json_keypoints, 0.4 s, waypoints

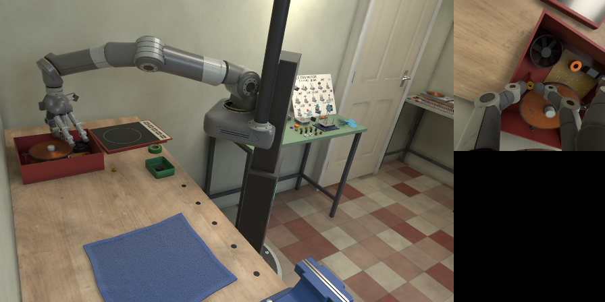R 731 277 965, 1 1 -100, -96 28 -1, 13, tips 0 -18 176, 30 127 155, 0 18 177, -30 126 156. Base. Camera -201 1317 1615, 19 -87 -46, -96 -27 12
{"arm": {"points": [730.3, 276.1, 1085.2, 747.1, 272.6, 965.3, 715.7, 281.8, 965.1], "thumb": [0.0, -17.6, 175.8], "index": [30.3, 126.5, 155.0], "middle": [0.0, 18.4, 177.3], "ring": [-30.3, 126.0, 155.5]}, "base": [0.0, 0.0, 0.000]}

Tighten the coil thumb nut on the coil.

{"arm": {"points": [728.9, 274.7, 1082.0, 748.5, 269.4, 962.0, 709.6, 281.0, 962.0], "thumb": [0.0, -25.5, 175.8], "index": [30.3, 126.6, 155.0], "middle": [0.0, 22.5, 177.3], "ring": [-30.3, 126.1, 155.5]}, "base": [-0.1, 0.0, 0.000]}
